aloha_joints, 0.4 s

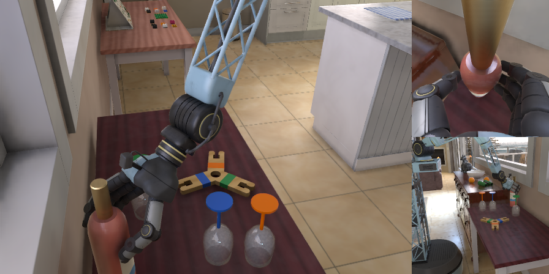R joints 36 67 27 101 118 21 -89, 852 -44 166, 63 42 -65, 55 -83 -1, 75, tips 0 -52 176, 30 46 178, 0 46 178, -30 46 178. Torso joints 701. Camera 741 451 695, -12 -83 -54, -99 14 0
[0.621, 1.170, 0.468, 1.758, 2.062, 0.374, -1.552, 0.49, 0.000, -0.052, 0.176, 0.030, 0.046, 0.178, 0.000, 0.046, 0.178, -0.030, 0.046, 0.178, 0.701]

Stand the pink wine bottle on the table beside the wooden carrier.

[0.617, 1.174, 0.468, 1.754, 2.074, 0.373, -1.562, 0.35, 0.000, -0.023, 0.170, 0.030, 0.027, 0.175, 0.000, 0.027, 0.175, -0.030, 0.028, 0.175, 0.701]
